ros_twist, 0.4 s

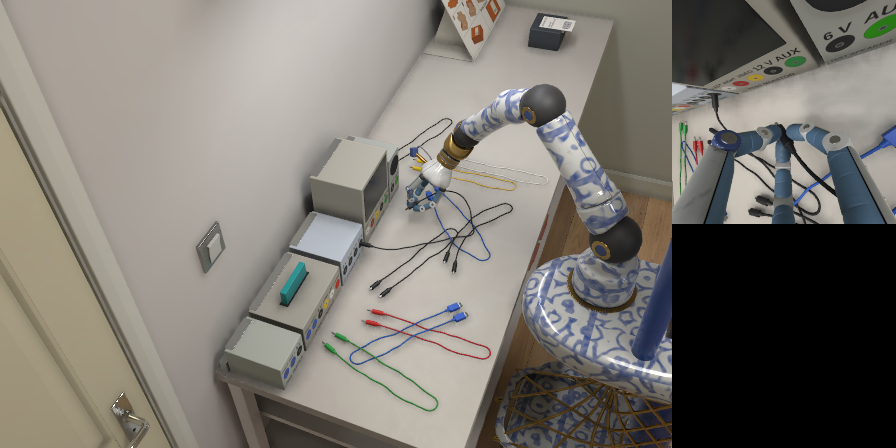R 587 -124 888, 44 42 -79, -54 -58 -61, 8, tips 0 -12 144, 11 6 145, -10 5 145. Base. Camera 68 1230 2287, 35 -61 -71, -90 -43 -8

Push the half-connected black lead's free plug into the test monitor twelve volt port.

twist: {linear: {x: 0.028, y: 0.027, z: 0.012}, angular: {x: 0.21, y: -0.25, z: -0.63}}
gripper: {position: 0.000}
thumb: {thumb_x: 0.000, thumb_y: 0.000, thumb_z: 0.000}
index: {index_x: -0.003, index_y: 0.001, index_z: 0.000}
middle: {middle_x: 0.003, middle_y: 0.003, middle_z: 0.000}
cmd_vel: {linear: {x: 0.000, y: 0.000}, angular: {z: 0.000}}
